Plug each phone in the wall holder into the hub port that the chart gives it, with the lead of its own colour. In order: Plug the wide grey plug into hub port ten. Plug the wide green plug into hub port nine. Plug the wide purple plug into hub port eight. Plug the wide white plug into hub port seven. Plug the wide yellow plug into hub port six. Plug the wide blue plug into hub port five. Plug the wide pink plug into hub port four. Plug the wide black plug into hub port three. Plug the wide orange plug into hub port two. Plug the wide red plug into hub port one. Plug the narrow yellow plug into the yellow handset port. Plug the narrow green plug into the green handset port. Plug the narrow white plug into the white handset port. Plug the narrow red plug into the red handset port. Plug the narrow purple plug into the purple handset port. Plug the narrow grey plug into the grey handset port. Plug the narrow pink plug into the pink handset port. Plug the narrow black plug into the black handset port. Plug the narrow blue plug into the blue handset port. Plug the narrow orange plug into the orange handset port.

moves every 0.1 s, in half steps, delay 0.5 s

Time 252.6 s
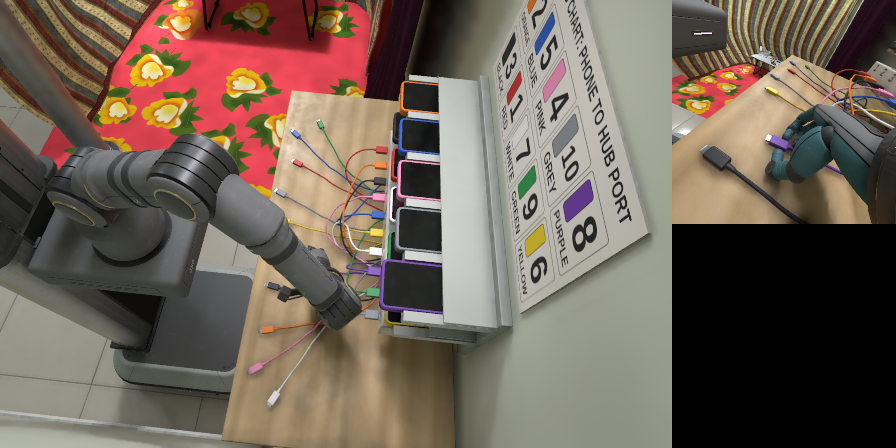C563 R488709327459591510518498598009t515524590i515554591m506536563e459611319

R501472498t501503498i501497497m500500498
R500478500t501506497i501495496m500500497
R500484500t501507497i501494497
Rt500507497i501493497m500500497
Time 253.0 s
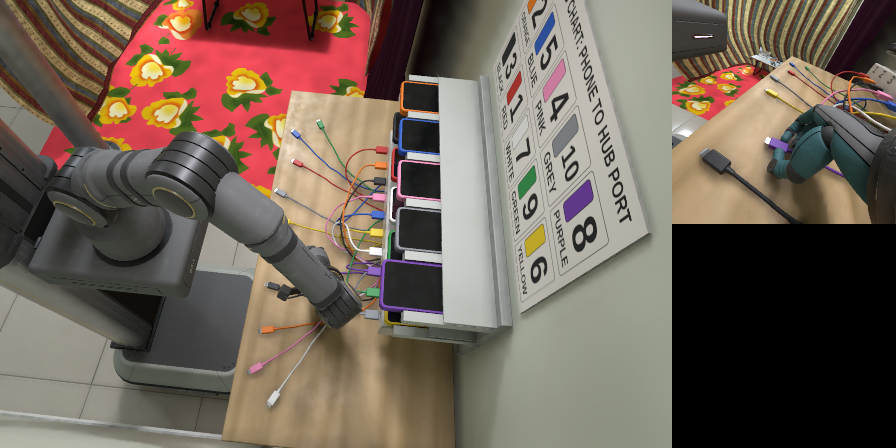C563 R488708328459591510518497598004t515526591i515549592m506536562e458610319

Rt500508497m500500497
hold
Ri502492496m500500497
hold
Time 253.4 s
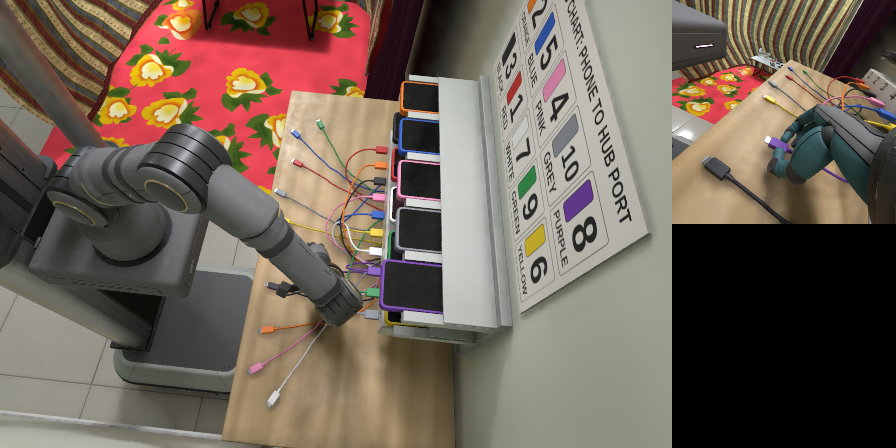C563 R488704328459591510518497598003t515526590i516548591m506536560e457608320

hold
Rm500500498
R497492501500504500500
R492476504500512500500
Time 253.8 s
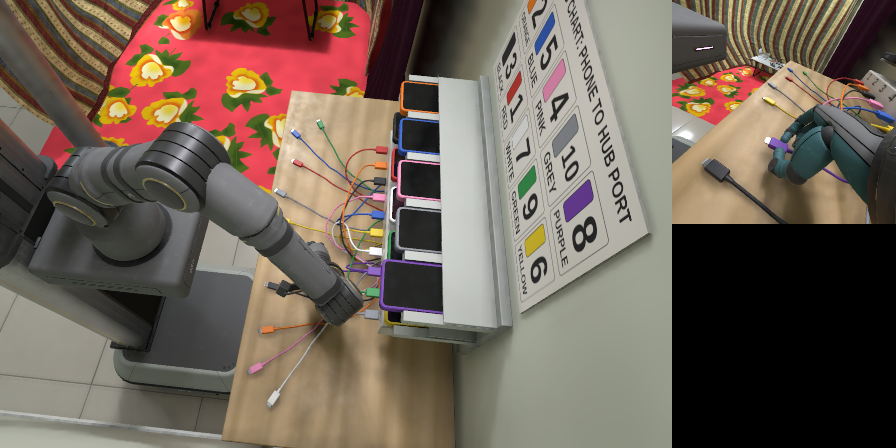C563 R488703328459590510518497598003t515527590i515548592m506536557e457607320

R482466511500526500500t501508497m500501499
R470468519500542500500
R459482526500556500500
R452496528500564500500
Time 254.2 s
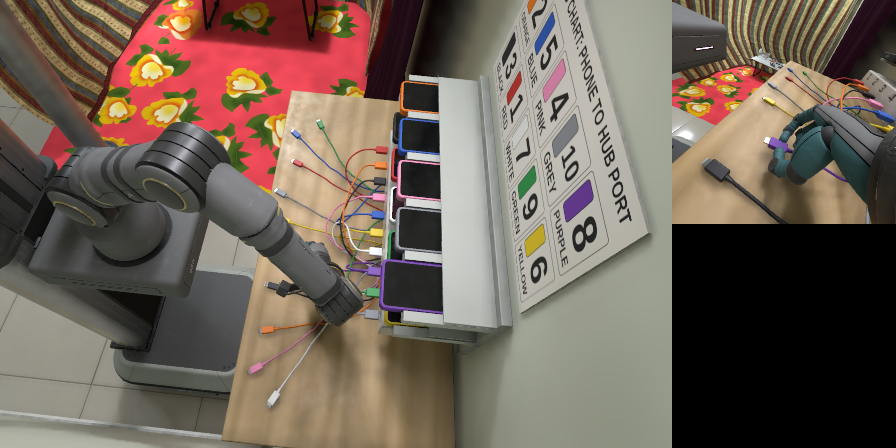C563 R488704328459590510518497598003t515527590i517548592m506536555e457607320

R455518527500560500500
R463544521500546500500
R475558517499530502500
R487556508
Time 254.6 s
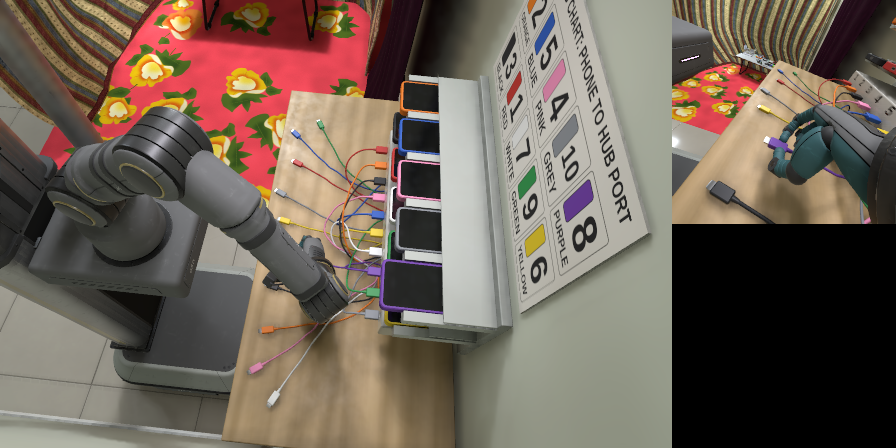C563 R485699330461591516533497594003t515527590i517548592m506537554e452602321

R495540502500506500500
hold
R500508500
hold
